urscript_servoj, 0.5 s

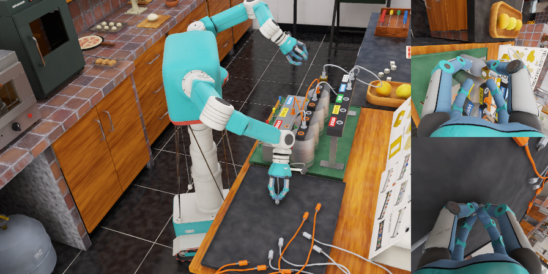R joints 77 103 -109 110 -115 78 -4, 285 -659 31, -18 -58 -80, -78 -41 48, 4, tips 0 -12 122, 3 0 117, 0 6 118, -16 0 123. L joints 101 37 -75 105 -119 80 119, 521 10 238, 69 -15 -71, 68 47 56, 36, tips 0 25 123, 25 0 123, 0 -25 123, -25 0 123. Torso joints 452. Base. Camera 98 -1744 1138, -4 81 -59, 99 -4 -11
servoj([1.3392, 1.7910, -1.8970, 1.9134, -2.0035, 1.3629, -0.0630]) # right
rq_move(246) # right
set_thumb([0.000, -0.012, 0.122]) # right
set_index([0.003, 0.000, 0.117]) # right
set_middle([0.000, 0.006, 0.118]) # right
set_ring([-0.016, 0.000, 0.123]) # right
servoj([1.7715, 0.6394, -1.3070, 1.8380, -2.0845, 1.3875, 2.0830]) # left
rq_move(182) # left
set_thumb([0.000, 0.025, 0.123]) # left
set_index([0.025, 0.000, 0.123]) # left
set_middle([0.000, -0.025, 0.123]) # left
set_ring([-0.025, 0.000, 0.123]) # left
set_torso([0.452])
set_base([0.000, 0.000, 0.0000])

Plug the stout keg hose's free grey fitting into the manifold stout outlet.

servoj([1.3892, 1.8577, -1.8447, 1.9609, -1.9682, 1.4448, -0.1235]) # right
rq_move(255) # right
set_thumb([0.000, 0.020, 0.094]) # right
set_index([-0.028, 0.000, 0.082]) # right
set_middle([0.000, -0.029, 0.081]) # right
set_ring([0.029, 0.000, 0.075]) # right
servoj([1.7716, 0.6411, -1.3064, 1.8401, -2.0843, 1.3879, 2.0835]) # left
set_thumb([0.000, 0.024, 0.123]) # left
set_base([0.000, 0.000, 0.0003])
